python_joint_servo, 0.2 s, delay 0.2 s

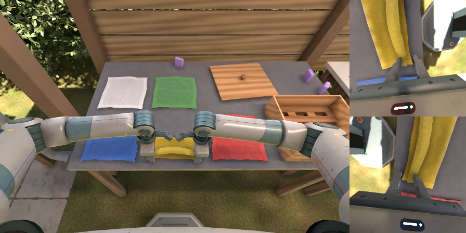R joints 48 30 -84 114 51 -90 -8, 436 -98 23, 0 0 -100, 100 0 0, 40. L joints 51 31 -87 114 -128 88 -7, 440 101 23, 0 0 -100, -100 0 0, 40. Torso joints 842. Base. Head 0 54. Camera 129 0 757, 58 0 -81, 0 -100 0
right.servo_j([0.839, 0.529, -1.461, 1.997, 0.890, -1.577, -0.139])
right.gripper.move(0.040)
left.servo_j([0.884, 0.538, -1.512, 1.989, -2.231, 1.537, -0.124])
left.gripper.move(0.040)
torso.move(0.842)
base.move(0.000, 0.000, 0.000)
head.move(0.000, 0.948)

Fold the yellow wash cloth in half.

right.servo_j([0.821, 0.535, -1.471, 2.037, 0.873, -1.591, -0.106])
right.gripper.move(0.039)
left.servo_j([0.867, 0.543, -1.522, 2.031, -2.247, 1.553, -0.090])
head.move(-0.002, 0.949)
